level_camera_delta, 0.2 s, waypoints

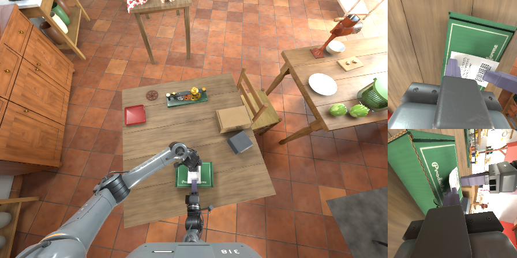R 2 878 11, 1 41 91, 1 -91 41, 0. L 13 877 108, 14 99 0, -1 0 -100, 0. Base. Head 0 69. Camera 986, 0 93 36, 100 0 0

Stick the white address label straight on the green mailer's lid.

R501500500500500500516 L501513500501500500500 B500500500 E501500
